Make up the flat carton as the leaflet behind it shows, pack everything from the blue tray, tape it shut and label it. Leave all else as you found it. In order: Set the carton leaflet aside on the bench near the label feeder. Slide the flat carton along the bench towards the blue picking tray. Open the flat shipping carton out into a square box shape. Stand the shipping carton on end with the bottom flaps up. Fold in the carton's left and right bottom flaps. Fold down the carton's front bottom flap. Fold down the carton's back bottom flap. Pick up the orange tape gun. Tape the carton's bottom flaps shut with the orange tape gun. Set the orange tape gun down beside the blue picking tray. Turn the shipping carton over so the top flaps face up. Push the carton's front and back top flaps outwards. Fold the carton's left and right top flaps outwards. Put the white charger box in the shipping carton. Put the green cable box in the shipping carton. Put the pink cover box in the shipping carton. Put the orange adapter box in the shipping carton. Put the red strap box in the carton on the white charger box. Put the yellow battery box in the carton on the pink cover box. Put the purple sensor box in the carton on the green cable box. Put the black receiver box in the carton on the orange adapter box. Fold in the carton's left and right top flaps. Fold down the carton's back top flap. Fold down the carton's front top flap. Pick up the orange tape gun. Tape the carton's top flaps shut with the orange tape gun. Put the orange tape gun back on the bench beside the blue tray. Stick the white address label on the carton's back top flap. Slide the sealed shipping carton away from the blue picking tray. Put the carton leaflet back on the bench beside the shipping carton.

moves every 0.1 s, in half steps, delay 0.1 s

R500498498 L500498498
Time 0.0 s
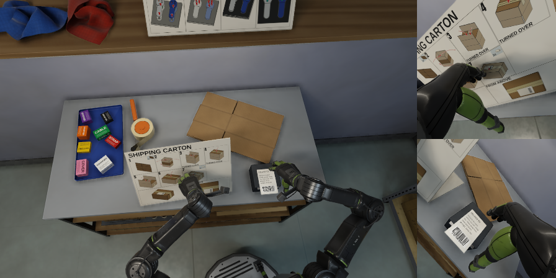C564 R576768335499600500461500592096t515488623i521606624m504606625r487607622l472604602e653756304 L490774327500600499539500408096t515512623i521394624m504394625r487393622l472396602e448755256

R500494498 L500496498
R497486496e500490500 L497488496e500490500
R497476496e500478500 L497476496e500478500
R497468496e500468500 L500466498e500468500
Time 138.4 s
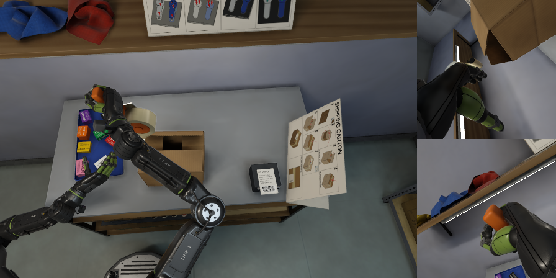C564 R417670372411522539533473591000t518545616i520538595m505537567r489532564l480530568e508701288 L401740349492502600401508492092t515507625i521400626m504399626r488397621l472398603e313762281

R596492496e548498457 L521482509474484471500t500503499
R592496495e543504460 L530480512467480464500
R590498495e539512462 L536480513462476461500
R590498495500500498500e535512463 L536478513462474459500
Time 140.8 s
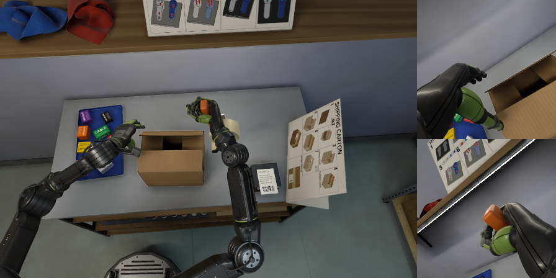C564 R489686372409512539535476591000t518545616i520538595m505537567r489532563l480530568e531720262 L440733365527596512497513401096t515509624i521397625m504397625r488397621l472398603e362722305

R512560496499500504500 L508510503488494488500e510490499
R505584495501500506500 L504518499495496495500
R501592496501500506500 L500524498500498498500e498506500
R499562496499500504500 L497516496
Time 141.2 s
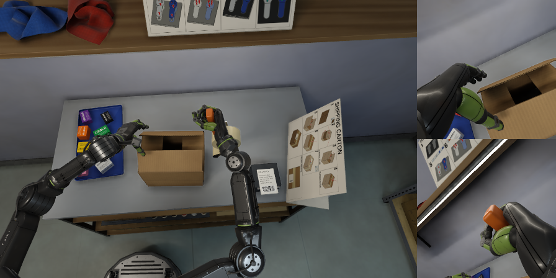C564 R491701372408507539537479591000t518545616i520538595m505537567r489532563l480530568e532729258 L443736366534594506502506400096t515509624i521397625m504397625r488397621l472398603e362722305

R497516496
hold
hold
R497496496
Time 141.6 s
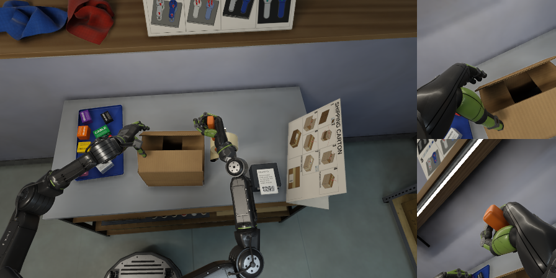C564 R492706372408504539537480591000t518545616i520538595m505537567r489532563l480530568e532731258 L443737365534594506502506400096t515509624i521397625m504397625r488397621l472398603e362722305

hold
R495496497 L495498497
R493496497 L493496497
hold
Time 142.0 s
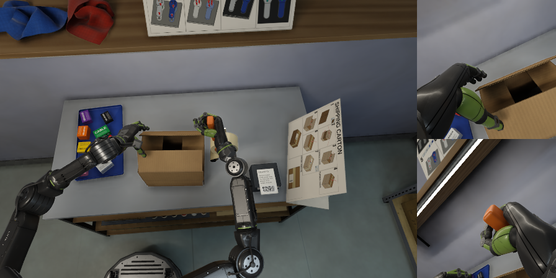C564 R491707372408505539537480591000t518545616i520538595m505537567r489532563l480530568e532731258 L442738366534594506502506400096t515509624i521397625m504397625r488397621l472398603e361722305

L495496497
hold
hold
L497516496e498500500
L497534494e488498502
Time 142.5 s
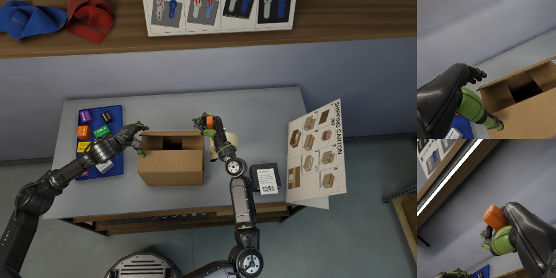C564 R491707372408505539537480591000t518545616i520538595m505537567r489532563l480530568e532731258 L442739366534594506502506400096t515509624i521397625m504397625r488397621l472398603e361722305

L495540495e486498502
L495540495e486502500
L497538494e494504501
L497542494e496506501
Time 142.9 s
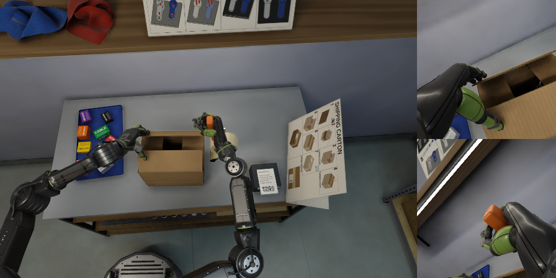C564 R491707372408505539537480591000t518545616i520538595m505537567r489532563l480530568e532731258 L442746365534594507502506400096t515508624i521397625m504397625r488397621l472398603e357722305

L497546494r499500501e498510500
R498496498 L497548494t499502500m499500500e498520498
L497538496e500518498
L497526496t498506498
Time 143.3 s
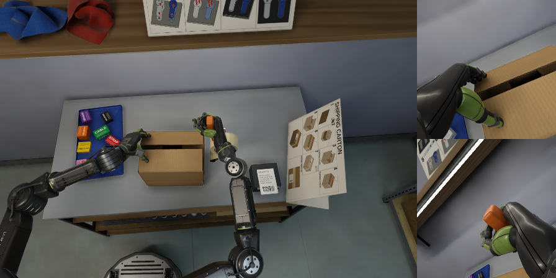C564 R491706372408505539537480591000t518545616i520538595m505537567r489532563l480530568e532731258 L442753365534594508502508400092t517505625i521397625m504397625r489396621l472398603e355723305

Lt498507498
Lm499501500
Lt497508497r498501501
L497518496492502499500t497508497r497501501
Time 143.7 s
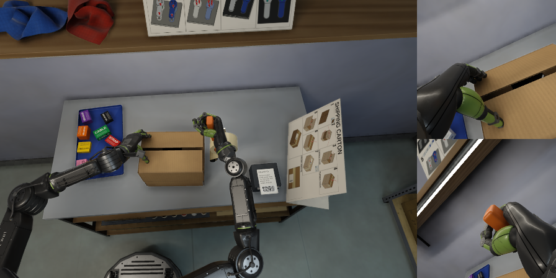C564 R491706372408505539537480591000t518545616i520538595m505537567r489532563l480530568e532731258 L442753365534594508502508400094t516506625i521397625m504397625r489396621l472398603e355723305

L497520496488504500500t497508497
hold
Lt496505498
Lm500502501r497502501
